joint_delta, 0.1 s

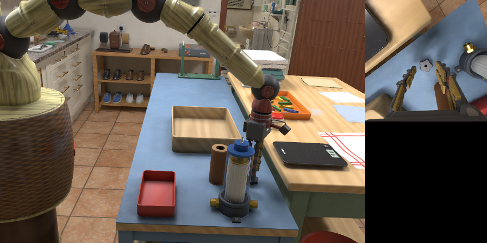R joints 19 57 21 49 0 52 -150, 763 -250 55, 0 0 -100, -75 -66 0, 58. Torso joints 302. Base. Camera 241 -1096 597, 28 88 -37, 96 -28 5

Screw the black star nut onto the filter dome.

R500512504496501487504500
